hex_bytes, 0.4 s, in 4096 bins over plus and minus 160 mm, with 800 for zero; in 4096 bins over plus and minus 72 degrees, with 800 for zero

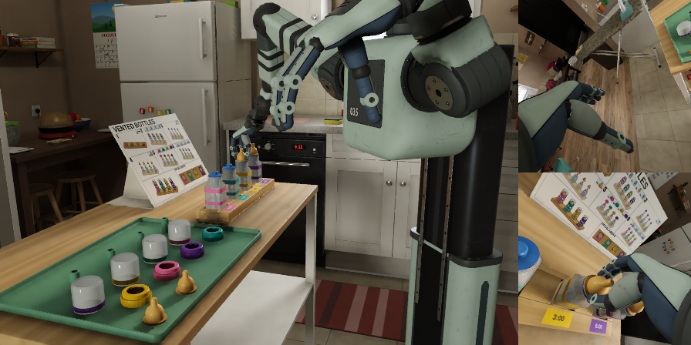R -63 295 1521, 1 100 0, -77 1 63, 29, tips 12 18 105, 19 60 105, 5 59 105, -9 34 55. L 67 47 447, 0 100 0, 96 0 27, 81, tips 13 10 103, 18 -89 104, 3 -90 105, -11 -90 102. Base. Camera 442, 0 23 97, 100 1 0

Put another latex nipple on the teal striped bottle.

8907CC6258088017DA6827FD77A8018008768008018798008008008008068017FE800800800000800800800800800800800800800800800800800800800
